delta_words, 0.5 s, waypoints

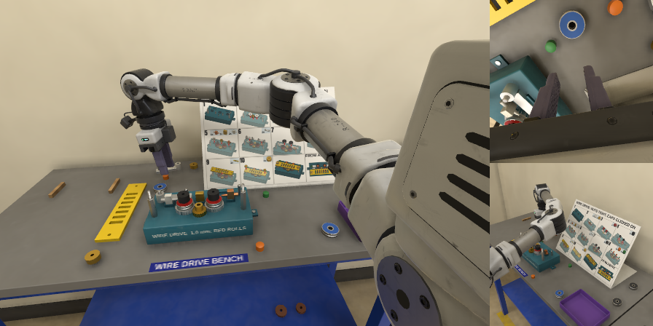R -223 322 583, 12 99 0, 9 -1 100, 32. Base. Camera 412, -1 47 88, 100 1 0

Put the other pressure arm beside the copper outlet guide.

R left 6 down 12 away 61 tipaway 1 ccw 43 tipright 4 open 1 B500500500
